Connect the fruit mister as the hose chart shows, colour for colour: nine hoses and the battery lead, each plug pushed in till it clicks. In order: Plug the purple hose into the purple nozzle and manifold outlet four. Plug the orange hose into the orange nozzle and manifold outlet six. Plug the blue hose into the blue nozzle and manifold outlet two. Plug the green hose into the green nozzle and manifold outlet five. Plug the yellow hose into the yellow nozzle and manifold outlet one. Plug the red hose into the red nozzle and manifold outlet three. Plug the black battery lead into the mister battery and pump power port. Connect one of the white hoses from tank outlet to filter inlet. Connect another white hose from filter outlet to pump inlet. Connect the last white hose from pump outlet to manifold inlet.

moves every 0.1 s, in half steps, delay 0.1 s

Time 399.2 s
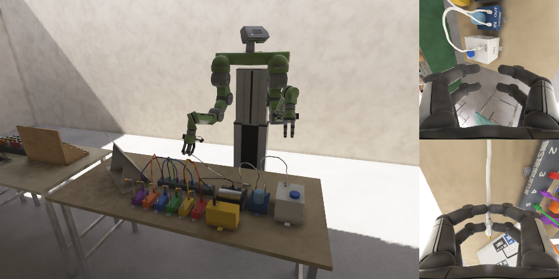C522 R456671607482598496474491404000t518491629i518506629m482511629r482488629e505623675 L602621554489585449528552581027t518521631i518479631m482479631r482521631e609620642

R440568522505504489500
R441566520503504490500
R444564520502504492500t500518487
R452558518500504496500
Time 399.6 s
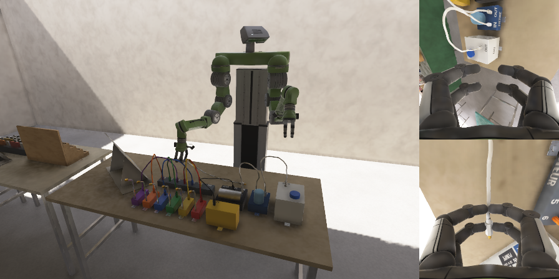C522 R441688612492600501470499404000t518491629i518506629m482511629r482488629e495625670 L602621554489585449528552581027t518521631i518479631m482479631r482521631e609620642

R463550515
R475540510500502500500r500527480
R485530505
R492516502499500502500
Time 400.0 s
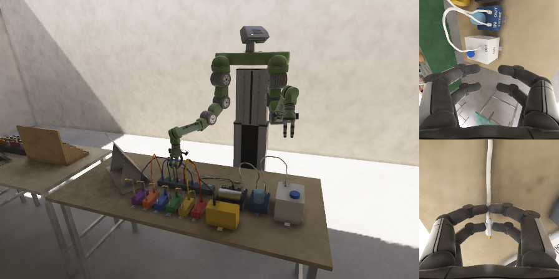C522 R434698614495600502469501405000t518491629i518506630m482511629r482488629e491626668 L602621554489585449528552581027t518521631i518479631m482479631r482521631e609620642

Re504524505
Re505524503 Le499498497
hold
hold
